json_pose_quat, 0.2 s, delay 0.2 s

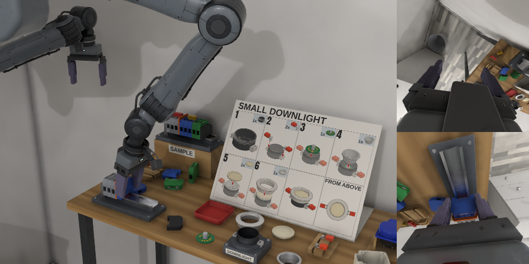R 130 -296 60, 9 24 -97, -94 35 0, 55. L 460 -54 268, 0 0 -100, 0 -100 0, 94. Base. Camera -1054 -744 707, 91 19 -36, 20 -98 0
{"right": {"position": [0.130, -0.296, 0.060], "rotation": [0.106, -0.565, 0.815, 0.075], "gripper": 0.055}, "left": {"position": [0.460, -0.054, 0.268], "rotation": [0.000, -1.000, 0.000, 0.000], "gripper": 0.094}, "base": [0.000, 0.000, 0.000]}

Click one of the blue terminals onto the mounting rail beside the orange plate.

{"right": {"position": [0.131, -0.297, 0.046], "gripper": 0.045}}
